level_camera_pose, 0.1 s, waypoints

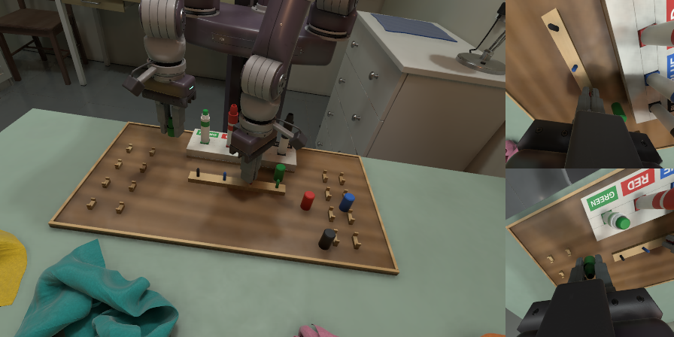R -135 365 527, 1 100 0, 96 -1 -28, 21. L 44 421 459, 0 100 0, 62 0 79, 5. Base. Camera 465, 8 66 75, 99 -12 0
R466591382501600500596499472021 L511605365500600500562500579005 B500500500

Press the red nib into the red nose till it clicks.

R465589383501600500596499472000 L511603365500600500562500579000 B501499500
